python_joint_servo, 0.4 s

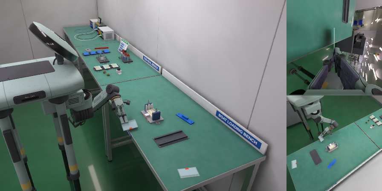R joints -92 48 70 144 57 90 -52, 456 -76 44, -11 -87 -47, -5 -47 88, 1. Torso joints 575. Base. Camera -41 -1114 870, 45 75 -49, 86 -51 1
arm.servo_j([-1.606, 0.831, 1.230, 2.508, 0.990, 1.574, -0.902])
arm.gripper.move(0.001)
torso.move(0.575)
base.move(0.000, 0.000, 0.000)

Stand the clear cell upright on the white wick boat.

arm.servo_j([-1.578, 0.860, 1.186, 2.505, 0.955, 1.555, -0.923])
arm.gripper.move(0.000)
